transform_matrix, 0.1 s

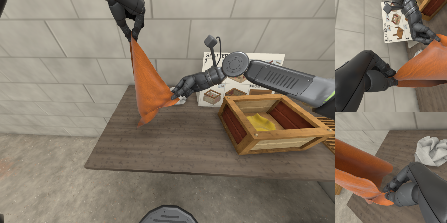R 516 2 204, -45 73 -51, 89 30 -34, 0, tips 14 39 125, 23 48 125, 6 49 126, -10 43 56, -22 42 51. L 535 126 395, 50 21 -84, -40 92 -1, 0, tips 15 -43 125, 24 -51 126, 4 -46 125, -10 -43 56, -22 -42 51. Base. Head 3 35. Camera 163 4 468, 71 4 -70, 5 -100 -1
right matrix: 0.094 0.889 -0.448 0.516 0.608 0.305 0.733 0.002 0.788 -0.341 -0.512 0.204; gripper: 0.000; thumb: 0.014 0.039 0.125; index: 0.023 0.048 0.125; middle: 0.006 0.049 0.126; ring: -0.010 0.043 0.056; little: -0.022 0.042 0.051
left matrix: -0.769 -0.398 0.500 0.535 -0.340 0.917 0.207 0.126 -0.541 -0.011 -0.841 0.395; gripper: 0.000; thumb: 0.015 -0.043 0.125; index: 0.024 -0.051 0.126; middle: 0.004 -0.046 0.125; ring: -0.010 -0.043 0.056; little: -0.022 -0.042 0.051
base: 0.000 0.000 0.000
head: 0.050 0.618

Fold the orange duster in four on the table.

right matrix: 0.018 0.924 -0.381 0.507 0.671 0.272 0.689 -0.008 0.741 -0.268 -0.616 0.212; thumb: 0.017 0.062 0.115; index: 0.020 0.038 0.121; middle: 0.005 0.038 0.120; ring: -0.011 0.044 0.056
left matrix: -0.745 -0.462 0.481 0.527 -0.435 0.883 0.174 0.135 -0.506 -0.080 -0.859 0.389; thumb: 0.017 -0.067 0.116; index: 0.020 -0.038 0.121; middle: 0.005 -0.037 0.119; little: -0.021 -0.041 0.052
head: 0.052 0.617
